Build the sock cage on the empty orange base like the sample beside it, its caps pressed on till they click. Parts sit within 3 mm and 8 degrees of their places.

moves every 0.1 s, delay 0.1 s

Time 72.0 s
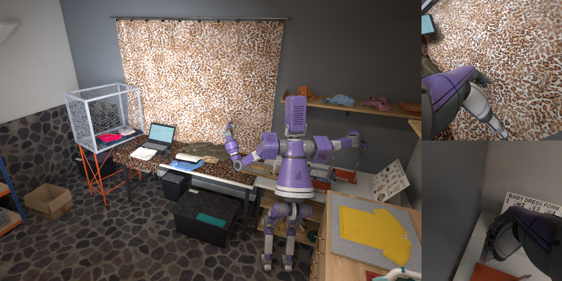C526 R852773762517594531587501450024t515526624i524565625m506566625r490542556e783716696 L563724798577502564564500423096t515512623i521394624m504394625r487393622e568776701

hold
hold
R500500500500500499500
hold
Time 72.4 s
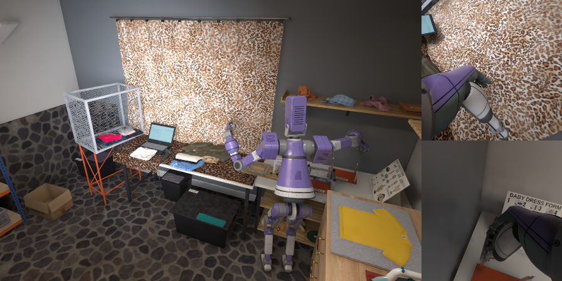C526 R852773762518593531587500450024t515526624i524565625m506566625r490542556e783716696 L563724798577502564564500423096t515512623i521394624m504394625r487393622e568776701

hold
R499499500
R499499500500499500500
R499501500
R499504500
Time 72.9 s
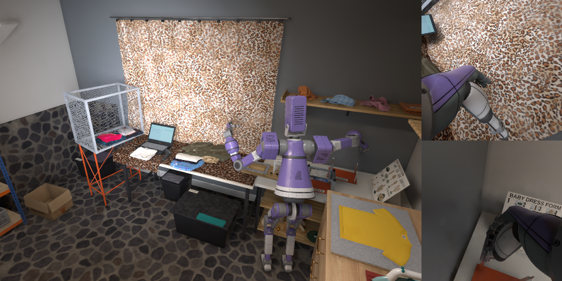C526 R852773762518593531587500451024t515526624i524565625m506566625r490542556e783716695 L563724798577502564564500423096t515512623i521394624m504394625r487393622e568776701

R500505500
R500505500
R500505500
R500505500
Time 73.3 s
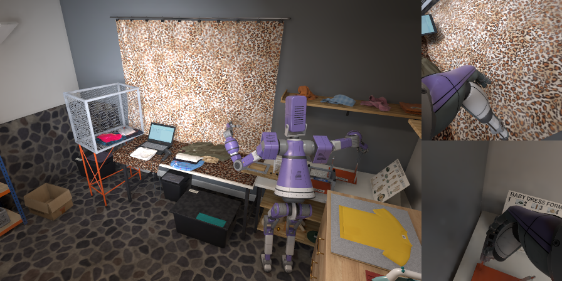C526 R851775762518593531587500451024t515526624i524565625m506566625r490542556e783717696 L563724798577502564564500423096t515512623i521394624m504394625r487393622e568776701

R500505500
R500505500
R500505500
R500505500
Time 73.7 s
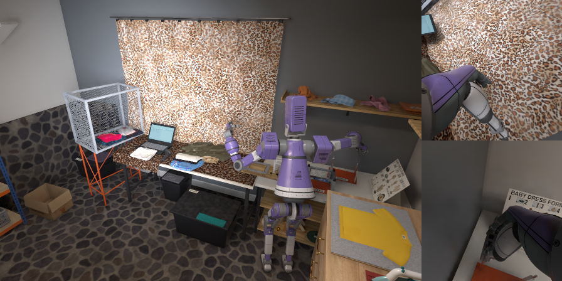C526 R852778762518593531587500451024t515526624i524565625m506566625r490542556e783717696 L563724798577502564564500423096t515512623i521394624m504394625r487393622e568776701

R500506500
R500506500
R500505500
R500504500
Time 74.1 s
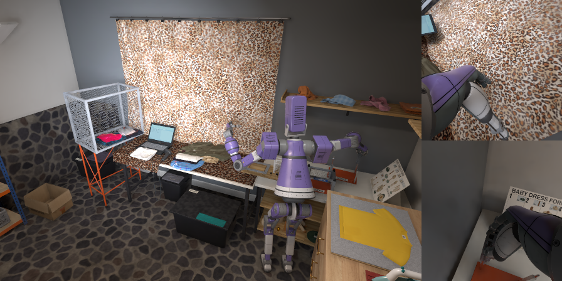C526 R852780762518593531587500451024t515526624i524565625m506566625r490542556e782718697 L563724798577502564564500423096t515512623i521394624m504394625r487393622e568776701

R500504500
hold
hold
hold
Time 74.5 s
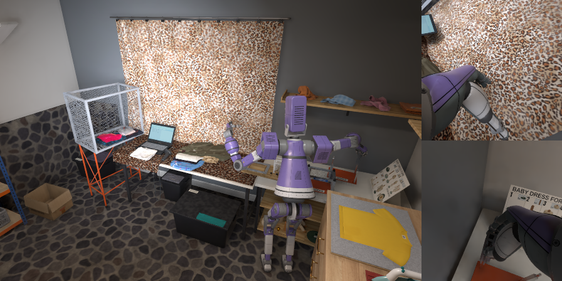C526 R852782762518593531587500451024t515526624i524566625m506566625r490542556e782719697 L563724798577502564564500423096t515512623i521394624m504394625r487393622e568776701

R500509500
R500519500
R500525500
R500526500
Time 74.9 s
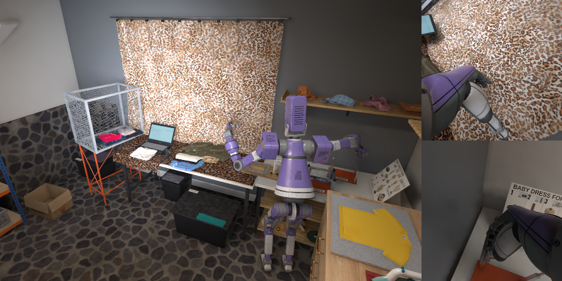C526 R852787762518593531587500451024t515526624i524566625m506566625r490542556e781721699 L563724798577502564564500423096t515512623i521394624m504394625r487393622e568776701

R500527500
R500527499
R500528499
R500527500
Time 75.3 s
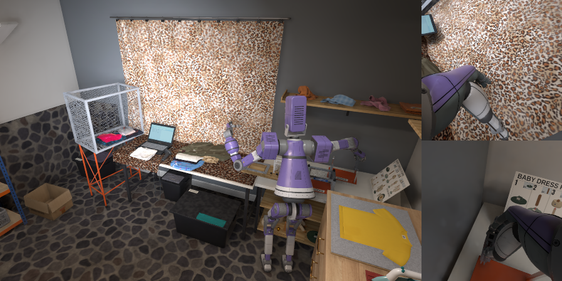C526 R851799762518593531587500451024t515526624i524565625m506566625r490542556e779727704 L563724798577502564564500423096t515512623i521394624m504394625r487393622e568776701

R500523500
R500517500
R500509499
hold
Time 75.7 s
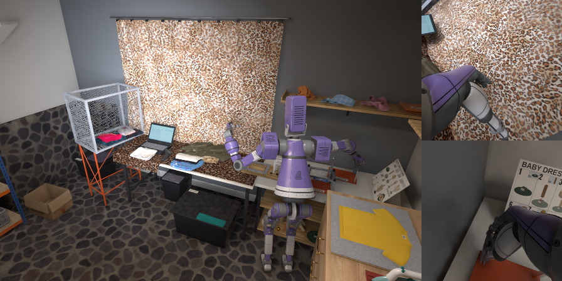C526 R851808762518593531587500451024t515526624i524565625m506566625r490542556e776733707 L563724798577502564564500423096t515512623i521394624m504394625r487393622e568776701

R501500500
hold
hold
Rt501515496i499494498m500493497r500501500
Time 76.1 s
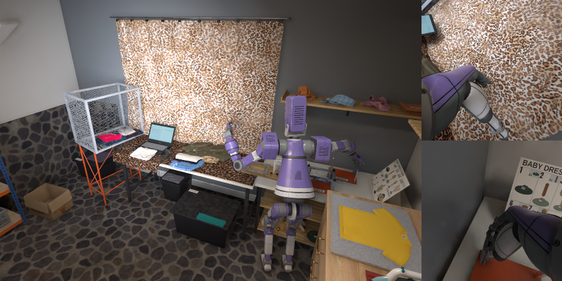C526 R852808762518593531587500451027t515524624i524566625m506566625r490543556e776733707 L563724798577502564564500423096t515512623i521394624m504394625r487393622e568776701

Rt500505499i500498499m500498499r500501500
Rt500499500i500501500m500501500r500499500
Rt500499500i500501500m500501500r500499500
Rt500499500i500502500m500502500
Rt500499500i500503500m500503500
Rt500495500i500506500m500506500r500500502
Rt500494500i500506500m500506500r500499505
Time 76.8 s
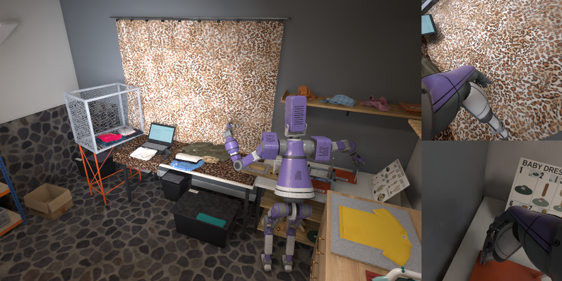C526 R852808762518593531587500451033t515522625i524570625m506570625r490542556e776733707 L563724798577502564564500423096t515512623i521394624m504394625r487393622e568776701

Rt500497500r500498506
Rr500498506
Rt500501500r500499505
hold
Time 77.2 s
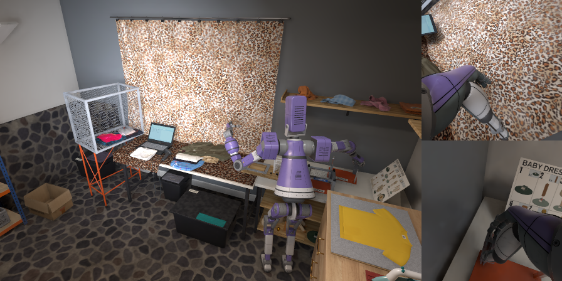C526 R852808762518593531587500451040t515518625i524574625m506574625r490540564e776733707 L563724798577502564564500423096t515512623i521394624m504394625r487393622e568776701

hold
hold
R499498500
R499490500r500500501
R500481500
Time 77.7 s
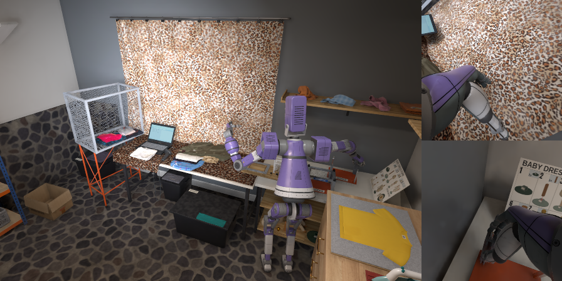C526 R851807762518593531587500451040t515519625i524574625m506574625r490540566e777732706 L563724798577502564564500423096t515512623i521394624m504394625r487393622e568776701

R501474499
R498469499
R489464498499500500500
R478459496
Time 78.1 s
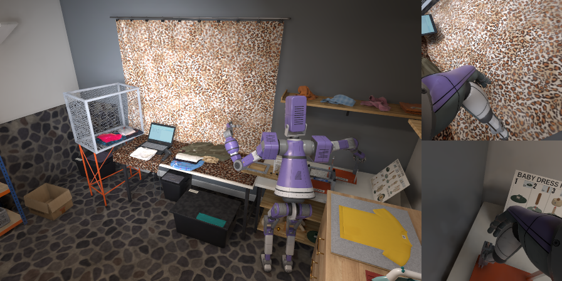C526 R849793762518594530587499451040t515519625i524574625m506574625r490540566e781723699 L563724798577502564564500423096t515512623i521394624m504394625r487393622e568776701

R462464493
R449474490
R440482489
R437490489
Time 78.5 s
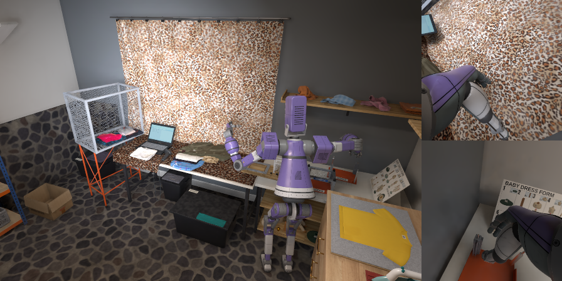C526 R829781758519593531587499451040t515519625i524574625m506574625r490540566e786719683 L563724798577502564564500423096t515512623i521394624m504394625r487393622e568776701

R438496489
R436500488
R436503488499500502500
R436505488497500503500
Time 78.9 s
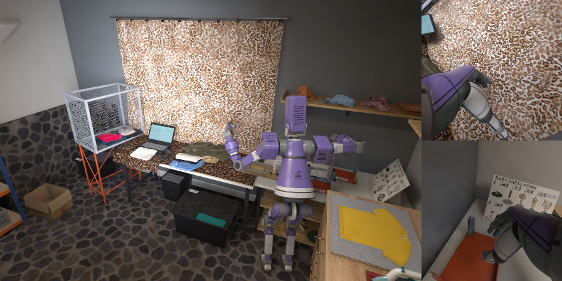C526 R802779752519593531587499451040t515519625i524574625m506574625r490540566e787720679 L563724798577502564564500423096t515512623i521394624m504394625r487393622e568776701

R437507489493499504500e497495521
R438508490490498506500e495492528
R437508490487498508500e492491534
R438509490485499508500
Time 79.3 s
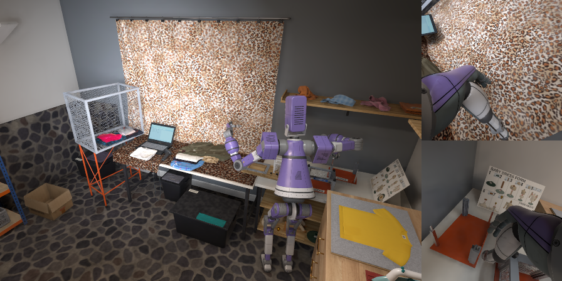C526 R774782747511597519588499453040t515519625i524574625m506574625r490540566e785717690 L563724798577502564564500423096t515512623i521394624m504394625r487393622e568776701

R438509490484499509500
R438509490484498510500
R438509490483498510500e476495546
R437510491483498509500e470492549
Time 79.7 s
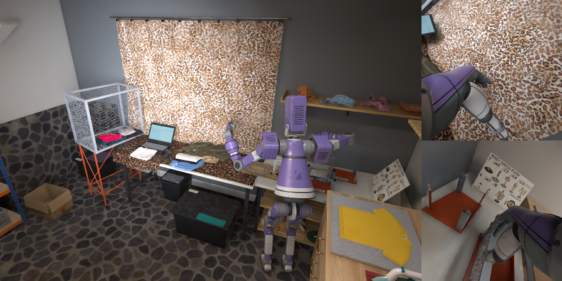C526 R747786742499600496589499455040t515519625i524574625m506574625r490540566e776715709 L563724798577502564564500423096t515512623i521394624m504394625r487393622e568776701

R438509491484499508500e466494547
R437509490485499508500e463495544
R437509490486499508500e461501540
R436509489488499507500e458508537
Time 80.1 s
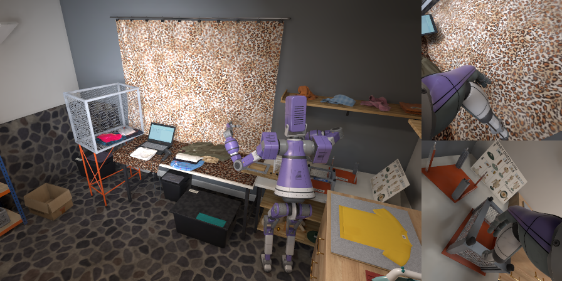C526 R720789737489596475591499458040t515519625i524574625m506574625r490540566e761713728 L563724798577502564564500423096t515512623i521394624m504394625r487393622e568776701

R435510488492500505500
R436510489495500503500
R438510489
R444511489
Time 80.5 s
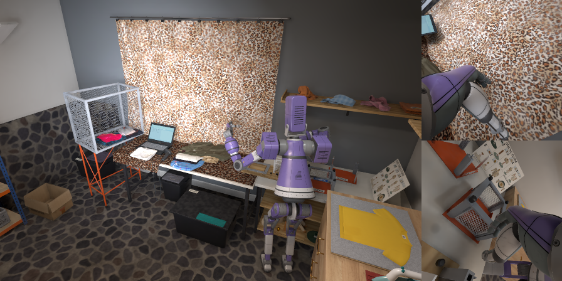C526 R693793731486593467591499459040t515519625i524574625m506574625r490540566e740719741 L563724798577502564564500423096t515512623i521394624m504394625r487393622e568776701

R459513491
R475513495e477509507
R489509498
hold
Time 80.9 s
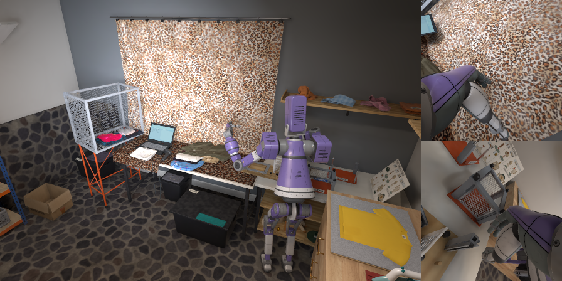C526 R681798729486593467591499458040t515519625i524574625m506574625r490540566e729723744 L563724798577502564564500423096t515512623i521394624m504394625r487393622e568776701

hold
hold
R503503507
R506508514501501500500
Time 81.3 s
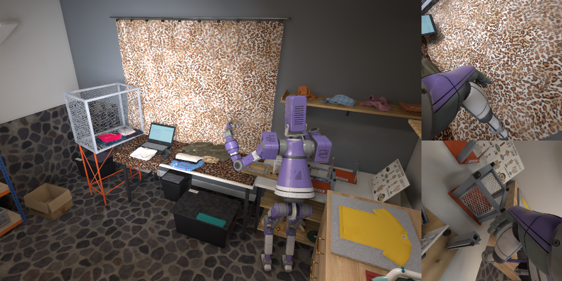C526 R681798730485593467591500458040t515519625i524574625m506574625r490540566e730724744 L563724798577502564564500423096t515512623i521394624m504394625r487393622e568776701

R505516512
R503522507
R502522503
R501518501
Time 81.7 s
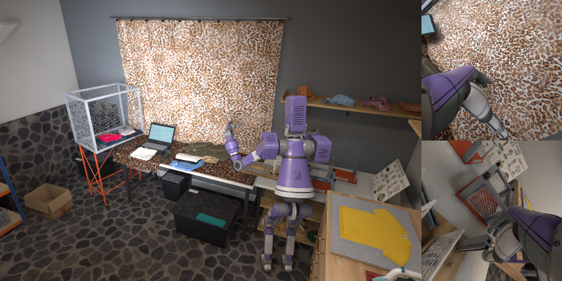C526 R683807734485593468590500457040t515519625i524574625m506574625r490540566e729728744 L563724798577502564564500423096t515512623i521394624m504394625r487393622e568776701

R500510500
R500504500
hold
hold
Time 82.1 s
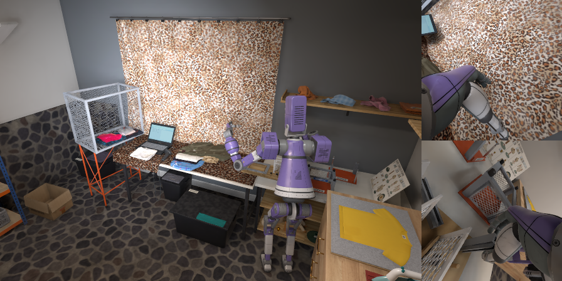C526 R683809734485593468590500457040t515519625i524574625m506574625r490540566e729730744 L563724798577502564564500423096t515512623i521394624m504394625r487393622e568776701

Rt500504500i500498500m500497500
Rt500506500i500496500m500495500
Rm500495500
Rt500505500i500496500m500495500
Rt500505500i500496500m500495500
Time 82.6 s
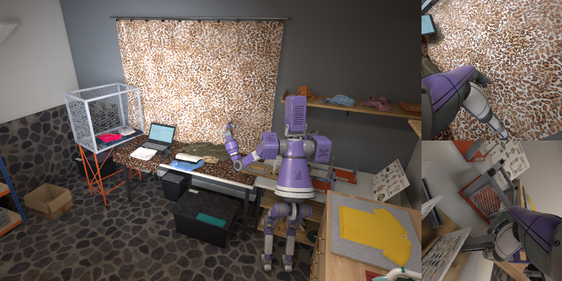C526 R683809734485593468590500457030t515524625i524570625m506569625r490540566e729730744 L563724798577502564564500423096t515512623i521394624m504394625r487393622e568776701

Rt500502500i500496500m500495500
Rt500499500i500496501m500500499
Rt501506499i499499500m500498499
Rt501515496i499497499m500495498r500500498
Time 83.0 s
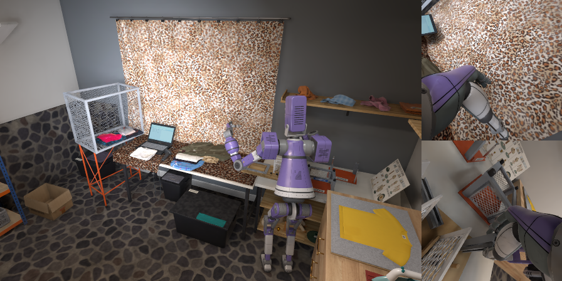C526 R683809734485593468590500457028t515524625i524566626m506567625r490540566e729730744 L563724798577502564564500423096t515512623i521394624m504394625r487393622e568776701

Rt502522493i499493497m500491497r500500497
Rt502521493i499491497m499489496r500500497
Rt501520494i499490497r500500497
R500498500r500500497
